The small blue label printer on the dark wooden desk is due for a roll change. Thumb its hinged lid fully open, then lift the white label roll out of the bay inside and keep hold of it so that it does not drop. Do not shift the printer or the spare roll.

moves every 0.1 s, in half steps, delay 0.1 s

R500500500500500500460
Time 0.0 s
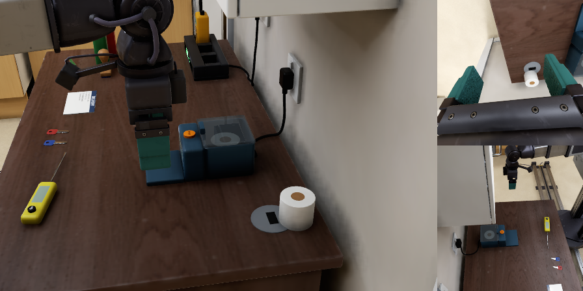C531 R475587393500600500484500599094e452538384

R491500514500500500460
R476500536500500500460
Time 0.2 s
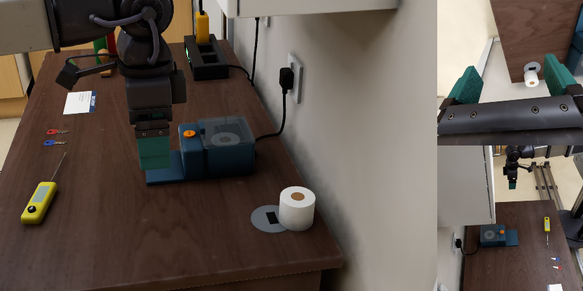C531 R475587394500600500484500599094e451538384

R461500562
R452500580500500500460
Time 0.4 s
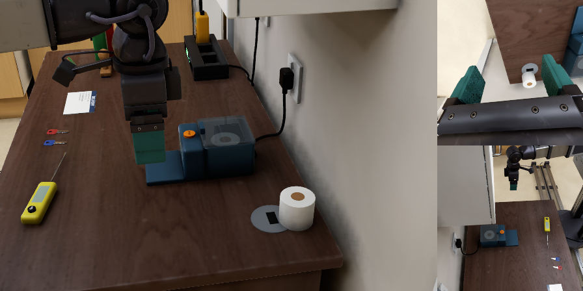C531 R472587397500600500484500599084e450538386

R450500592500500500467
R452500597
